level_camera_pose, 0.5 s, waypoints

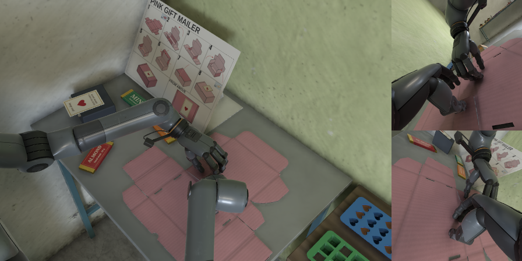R 40 1006 604, 1 100 -1, -22 1 98, 25, tips 16 25 123, 25 66 123, 6 68 124, -15 70 121. L 35 986 704, 35 91 -22, -77 41 49, 41, tips 17 -18 123, 26 -76 125, 6 -76 124, -15 -76 121. Base. Camera 1024, 0 75 66, 100 0 0
R510751401501600499478501598025t500500500i500500500m500500500r500500500 L509746426535591478423541549041t500500500i500500500m500500500r500500500 B500500500

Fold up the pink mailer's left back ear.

R511757400501600497478503598024t501503500i500502501m500501501 L507744430535591478423541549043t498502501
